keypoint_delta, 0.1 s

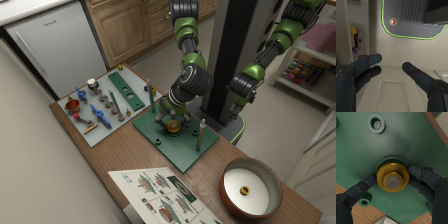R -4 583 377, 1 100 0, 100 -1 5, 54, tips 0 -35 145, 12 35 147, -12 36 147. L 297 701 518, 0 100 0, 72 0 70, 34, tips 0 26 146, 12 -25 147, -12 -25 147. Base. Camera 1429, -3 80 60, 100 4 0

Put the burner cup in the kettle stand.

R500500500494500500506500500t500497500i500503500m500503500 L500500500503500503497500497t500500500i500500500m500500500 B500500500
